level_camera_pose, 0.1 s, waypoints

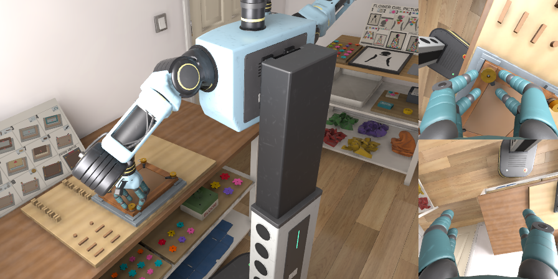R 190 480 1396, 0 100 0, -75 0 -66, 112, tips 19 -66 131, 19 66 131, -19 66 131, -19 -66 131. L -287 830 893, 1 100 0, -98 1 18, 32, tips 18 24 131, 19 -24 131, -19 -21 131, -19 21 131. Base. Camera 904, -2 55 83, 100 4 0
R547620599500600500425500434112t500500500i500500500m500500500r500500500 L428708473501600500402501518032t500500500i500500500m500500500r500500500 B500500500

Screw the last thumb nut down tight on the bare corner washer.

R548620599500600500425500434112 L424707472501600500434500425030t500499500i500501500m500499500r500502500 B500500501
